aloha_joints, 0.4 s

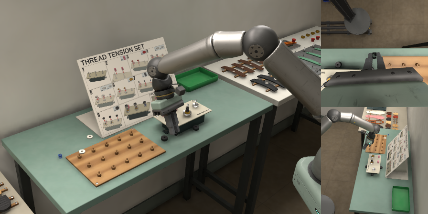R joints 21 46 -15 78 18 81 11, 519 -242 937, -25 32 -91, 78 62 0, 12. Torso joints 517. Base. Camera 745 866 1685, -13 -85 -50, -99 13 4
[0.372, 0.807, -0.255, 1.357, 0.313, 1.410, 0.192, 0.11, 0.517, 0.000, 0.000, 0.000]

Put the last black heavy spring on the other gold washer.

[0.283, 0.552, -0.331, 1.709, 0.200, 0.830, 0.110, 0.08, 0.517, 0.000, 0.000, 0.000]
